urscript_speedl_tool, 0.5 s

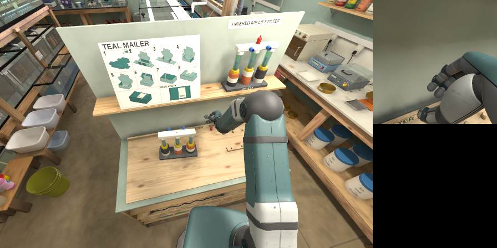R 148 709 647, -44 81 39, 56 -10 82, 29, tips 15 25 125, 21 69 125, 4 68 125. Base. Head 14 49. Camera 1808, 0 76 65, 100 0 0

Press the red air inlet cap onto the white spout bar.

speedl(in_tool([-0.167, 0.098, 0.141, -0.17, 0.20, 0.26]), a=5)
rq_move(178)
set_thumb([0.000, 0.000, 0.000])
set_index([0.000, 0.000, 0.000])
set_middle([0.000, 0.000, 0.000])
set_base([0.000, 0.000, 0.000])
set_head([0.00, 0.00])
